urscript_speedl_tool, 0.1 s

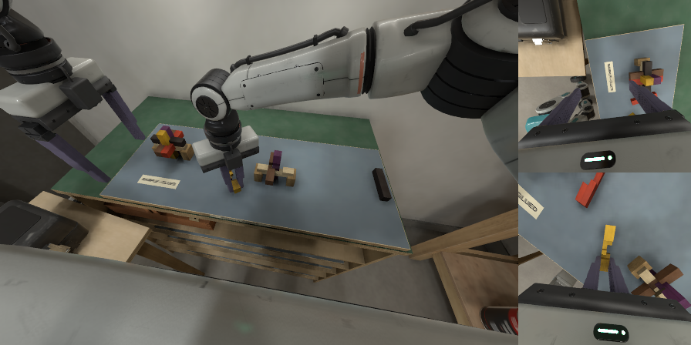R -67 404 260, 0 100 0, 89 0 45, 19. L -304 280 261, 0 100 0, 17 0 98, 116. Base. Head 9 53. Camera 436, 0 80 60, 100 0 0

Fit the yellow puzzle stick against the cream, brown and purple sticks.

speedl(in_tool([0.000, 0.000, -0.099, 0.00, 0.00, 0.00]), a=5) # right
rq_move(255) # right
speedl(in_tool([-0.104, 0.018, -0.040, -0.06, -0.34, 0.00]), a=5) # left
rq_move(104) # left
set_base([0.000, 0.000, 0.00])
set_head([0.00, 0.00])
